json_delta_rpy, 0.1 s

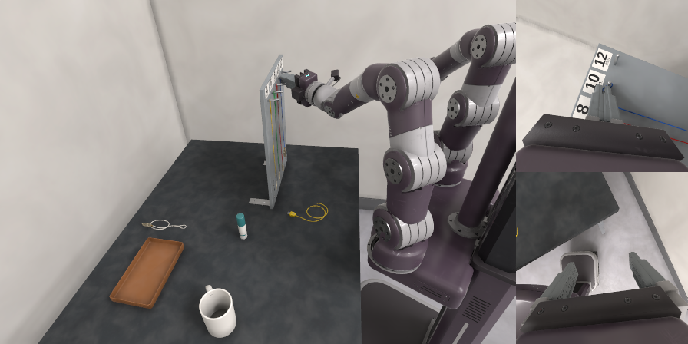R 241 -312 189, 32 5 -95, 14 -99 -1, 94. L 537 -27 410, 97 -24 7, 3 -17 -99, 3. Base. Camera -45 766 789, 55 -58 -60, -77 -63 -9

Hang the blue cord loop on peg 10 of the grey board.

{"left": {"grip": 0.06}}
